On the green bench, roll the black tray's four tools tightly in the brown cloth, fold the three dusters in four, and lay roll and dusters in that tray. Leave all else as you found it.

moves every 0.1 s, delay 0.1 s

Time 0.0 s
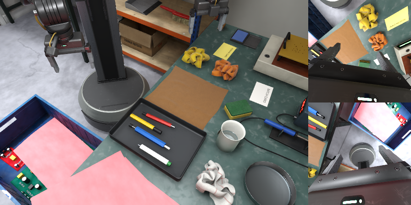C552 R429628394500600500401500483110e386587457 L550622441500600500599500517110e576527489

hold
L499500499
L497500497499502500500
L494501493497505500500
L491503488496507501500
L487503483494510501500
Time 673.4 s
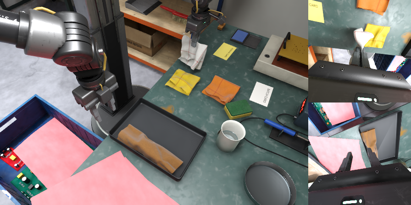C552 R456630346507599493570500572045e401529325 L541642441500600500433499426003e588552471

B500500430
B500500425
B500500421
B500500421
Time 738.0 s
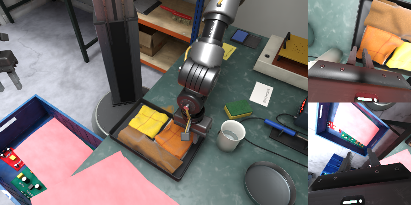C552 R380630373502599490599500515045e325529386 L531662342511599493418513556018e544553389

L498490503
hold
hold
hold
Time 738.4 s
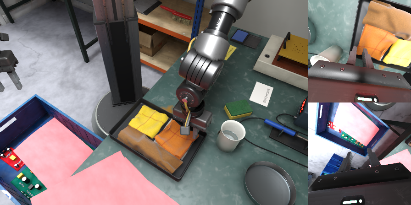C552 R380630373502599490599500515045e325529386 L530658343510599493417512555018e549550388

hold
hold
L497492505500498500508
L493484509501497501514
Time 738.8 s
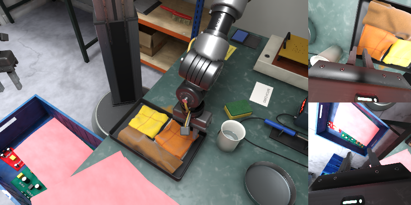C552 R380630373502599490599500515045e325529386 L529657344510599493417512554018e549549388

L492480512501496502500e516486498
L494482514501496502512
L494482515501497502500
L494483516501497502507
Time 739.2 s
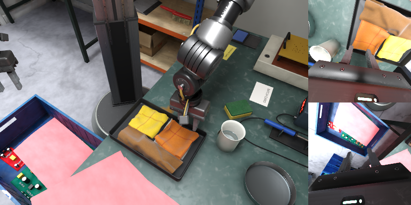C552 R380630373502599490599500515045e325530386 L526649350508600494414509550038e557544388

L494484517501496502500
L493485518501496502503
L494485519501494501500
L494486519501493501504
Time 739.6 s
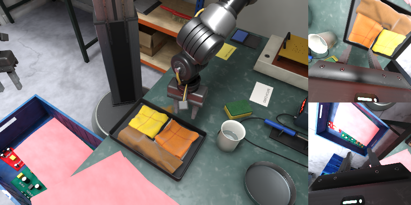C552 R380630373502599490599500515045e325530386 L523642357506600496410507544048e563541390

L494487521501492501500
L495487523501491501503
L496487524501491501500
L496487525501492501504e509494503
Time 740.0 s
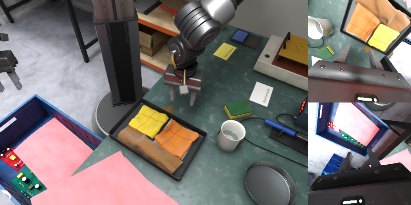C552 R380630373502599490599500515045e325530386 L522637366505600497406506533055e566541391

L497488527500492501500e508489501
L497488528500491501503e506485498
L497488530501491501500e506486498
L498488530501492501504e505486498
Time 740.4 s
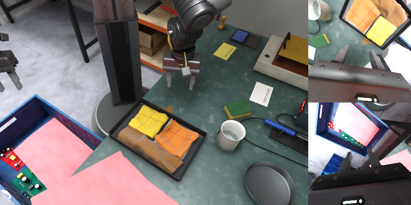C552 R380630373502599490599500515045e325529386 L520631377504600497402504521062e570536392

L499489532501492501500e505490500
L499489534501491501503e505494501
L499489535501491501500e502492499
L499490536501492501504e500490497
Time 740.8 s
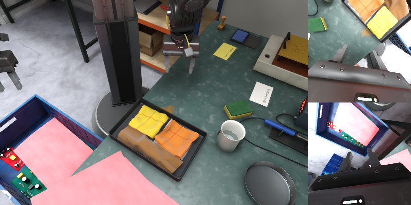C552 R380630373502599490599500515045e325530386 L520626393502600498400503507069e573531392

L500491538501492501500
L500491539501491501503
L500491540501491501500e495500497
L501492541501492501504e487496492
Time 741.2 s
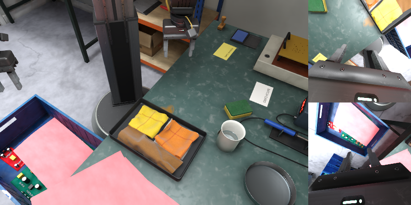C552 R380630373502599490599500515045e325529386 L520622408501600499400501495076e573530392

L501493540501492500500e483499489
L500494539501492500500e472498484
L500496526500495500500e472493483
L501498511500498500500e486494491
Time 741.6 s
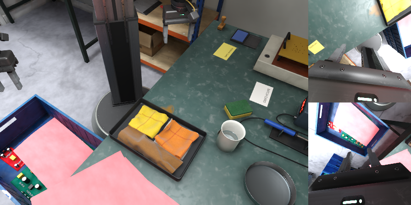C552 R380630373502599490599500515045e325529386 L521619424500600500401500484080e566530387

Le498496497
hold
L501500500
hold
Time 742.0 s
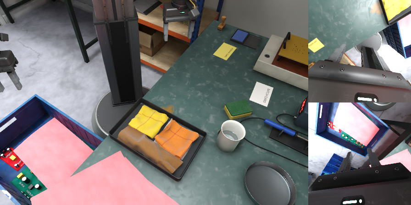C552 R380630373502599490599500515045e325529386 L521619426500600500401500483080e562528385

hold
hold
hold
hold
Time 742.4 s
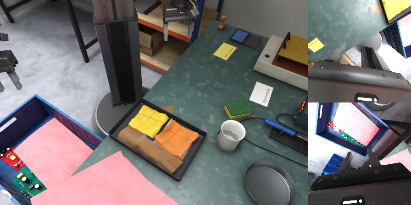C552 R380630373502599490599500515045e325529386 L521619425500600500401500483080e562528385

hold
hold
hold
hold
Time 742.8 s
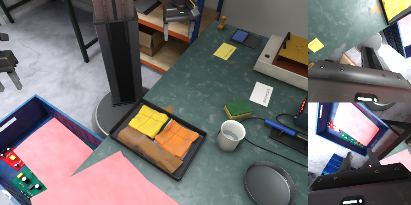C552 R380630373502599490599500515045e325529386 L521619425500600500401500483080e562528385

hold
hold
hold
hold
